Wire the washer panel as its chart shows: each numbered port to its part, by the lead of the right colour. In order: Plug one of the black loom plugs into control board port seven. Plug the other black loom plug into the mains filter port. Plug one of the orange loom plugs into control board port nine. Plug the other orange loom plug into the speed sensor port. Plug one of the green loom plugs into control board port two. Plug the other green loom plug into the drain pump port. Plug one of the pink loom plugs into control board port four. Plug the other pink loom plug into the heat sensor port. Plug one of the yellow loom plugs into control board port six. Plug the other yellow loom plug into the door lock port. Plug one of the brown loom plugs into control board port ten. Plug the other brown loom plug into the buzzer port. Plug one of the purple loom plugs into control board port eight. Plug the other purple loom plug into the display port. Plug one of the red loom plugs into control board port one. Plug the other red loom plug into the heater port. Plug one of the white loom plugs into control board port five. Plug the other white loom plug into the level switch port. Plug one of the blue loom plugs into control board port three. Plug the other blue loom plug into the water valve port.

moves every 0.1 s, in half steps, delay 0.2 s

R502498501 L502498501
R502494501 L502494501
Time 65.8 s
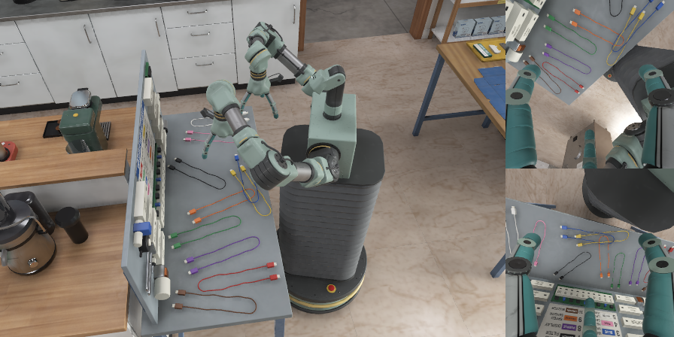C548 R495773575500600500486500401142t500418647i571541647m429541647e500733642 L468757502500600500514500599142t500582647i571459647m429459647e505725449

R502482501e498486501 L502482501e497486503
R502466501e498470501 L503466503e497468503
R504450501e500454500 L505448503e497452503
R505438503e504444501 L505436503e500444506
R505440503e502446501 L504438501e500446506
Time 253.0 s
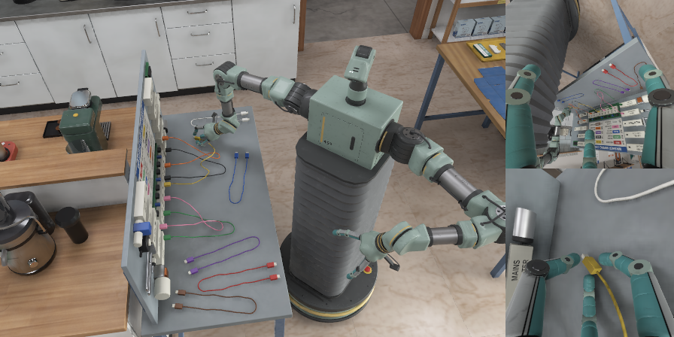C548 R414871636426561528557579478032t500476647i521511646m479511646e460764620 L571804429459585533479527406142t500582647i571459647m429459647e665752420

Ri492497501m508497501
hold
hold
hold
Ri499500500m501500500
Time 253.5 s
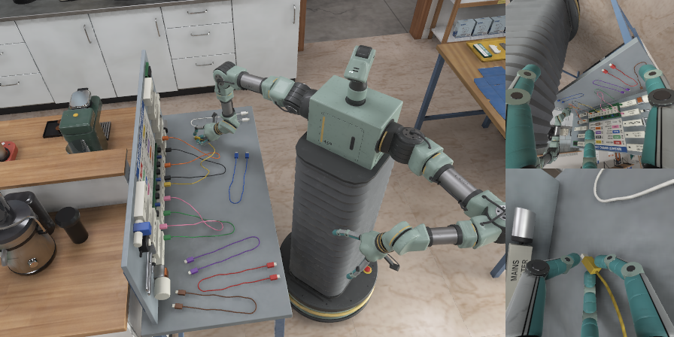C548 R414871636426562528557579478022t500476647i514508647m486508647e460764620 L571804429459585533479527406142t500582647i571459647m429459647e665752420

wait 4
Ri491494499m510494498
Ri492495499m509495498
Ri491495499m511494497
Ri487495496m514494494
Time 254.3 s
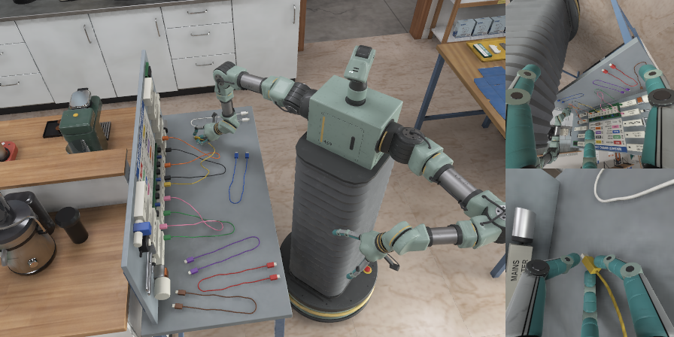C548 R414871636426561528557579478019t500476647i513506648m488506648e460764620 L571804429459585533479527406142t500582647i571459647m429459647e665752420

Ri487496495
Rm513497495
Rm512499495
hold
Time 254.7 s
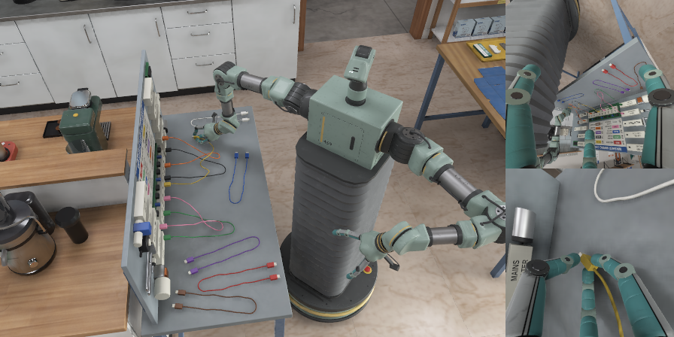C548 R414871636426561528557579478016t500476647i513503650m490502648e460764620 L571804429459585533479527406142t500582647i571459647m429459647e665752420

hold
Rt500509500i492500497m505501499
R502496501t500513500
Rt500510500i491499497m506500498
Ri497502496m503503497
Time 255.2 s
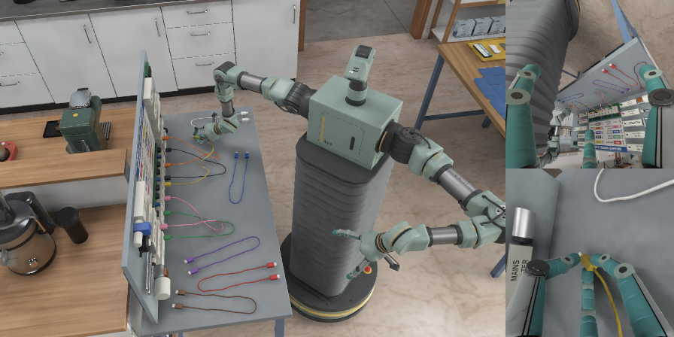C548 R414871636426561528557579478014t500480647i512503650m489503649e460764620 L571804429459585533479527406142t500582647i571459647m429459647e665752420

R502496499t500504499i496502496
Ri496502495m504503496
Rt500504499i495501496
Ri494500497m505500497
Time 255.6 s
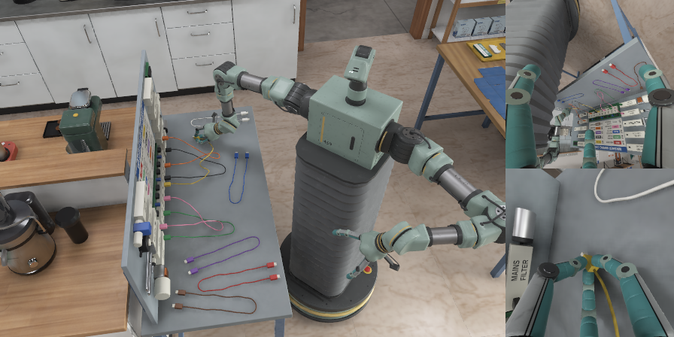C548 R414871636426561528557579478010t500488647i512506648m488506648e460764620 L571804429459585533479527406142t500582647i571459647m429459647e665752420

Rt500502499i494497497m506497497
Rt500504497i491494495m510494495
Rt500508496i486491493m514492493
Rt500509495i485492492m515492492
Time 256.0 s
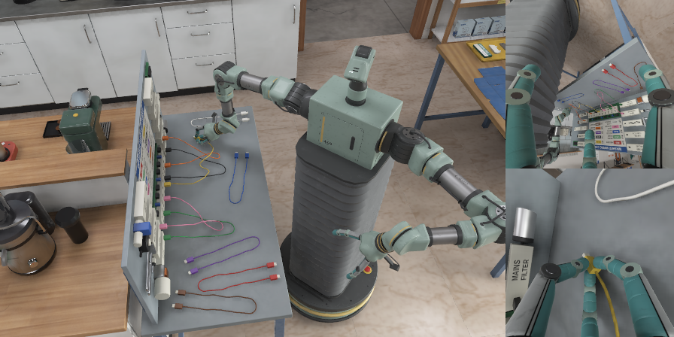C548 R414870636426561528557579478009t500490646i512507647m488507647e460764620 L571804429459585533479527406142t500582647i571459647m429459647e665752420

Rt500510495i484492491m516492491
Rt500512494i482491489m518491489
R502500501t500519488i472486480m528486480
R502502501t500524484i466482472m534482472
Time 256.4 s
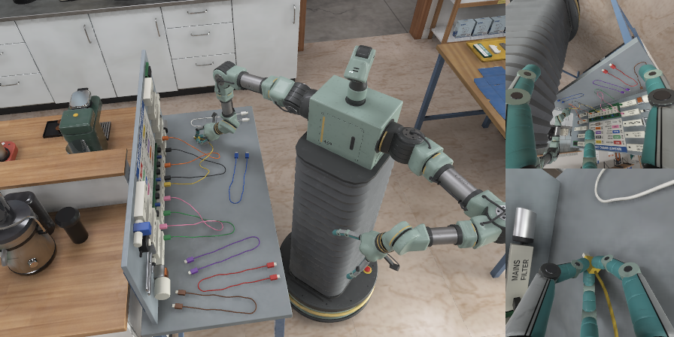C548 R414870636426561528557579478007t500491646i511505646m489505646e460764620 L571804429459585533479527406142t500582647i571459647m429459647e665752420

Rt500524483i466482471m534483471
hold
Rt500523484
hold
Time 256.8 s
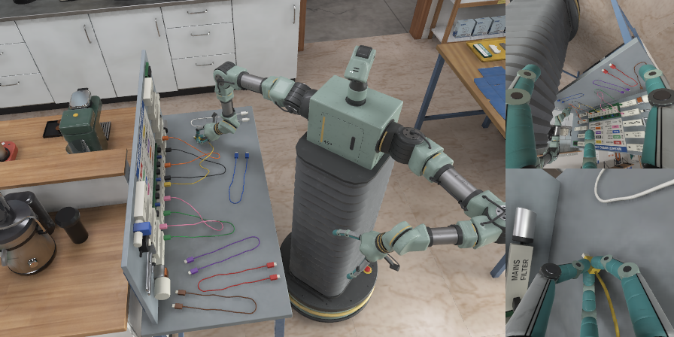C548 R414871636426561528557579478005t500492644i511504646m489504646e460765620 L571804429459585533479527406142t500582647i571459647m429459647e665752420

hold
R502494501
R502486501
R502474501
R501466502
